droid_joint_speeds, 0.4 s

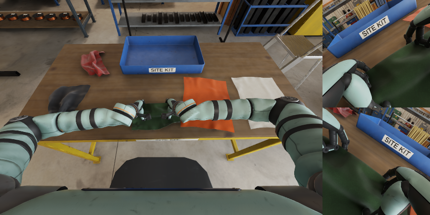R joints 56 41 -80 116 40 -78 122, 409 -27 5, -2 28 -96, 100 7 0, 36, tips 13 7 96, 13 73 97, 5 37 61. L joints 43 46 -69 123 39 -88 122, 401 83 8, 3 -27 -96, -100 -8 -1, 37, tips 13 -6 95, 13 -74 98, 5 -36 60. Torso joints 302. Base. Head 0 55. Camera 99 0 556, 52 0 -86, 0 -100 0

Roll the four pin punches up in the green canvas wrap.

[0.00, 0.00, 0.00, 0.00, 0.00, 0.00, 0.00, 0.54, 0.000, 0.000, 0.000, 0.000, 0.000, 0.000, 0.000, 0.000, 0.000, 0.00, -0.01, 0.00, -0.02, -0.01, 0.01, -0.01, 0.55, 0.000, 0.000, 0.000, 0.000, 0.000, 0.000, 0.000, 0.000, 0.003, 0.000, 0.000, 0.000, 0.000, 0.00, 0.00]
